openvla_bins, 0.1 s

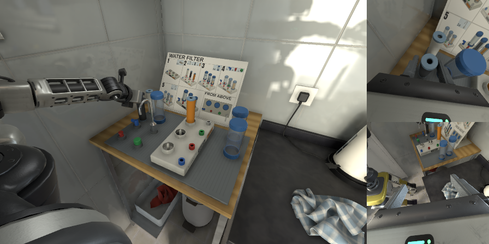R 371 78 118, -58 16 80, 65 -50 57, 110. L -199 -98 719, 19 5 98, 97 14 -19, 46. Base. Head 41 35. Camera 1309, 0 -82 -58

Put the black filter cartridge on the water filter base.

128 128 128 128 128 128 255 128 128 128 128 128 128 108 128 128 128 128 128
